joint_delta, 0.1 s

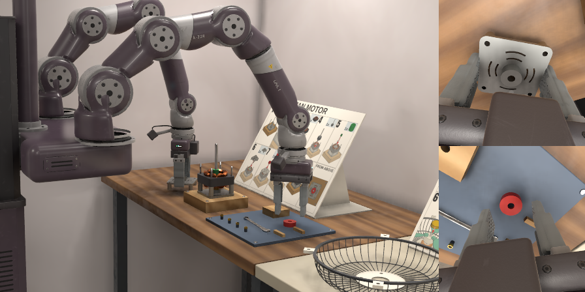R joints 10 45 23 81 -1 31 -55, 500 -271 41, 0 -1 -100, 71 -71 1, 50. L joints -4 34 32 97 0 17 -33, 422 163 30, 0 0 -100, -61 -79 0, 75. Torso joints 722. Base. Camera -441 -1586 493, 48 86 -18, 87 -49 2

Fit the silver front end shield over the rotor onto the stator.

L489452483524500542542490 B500500500
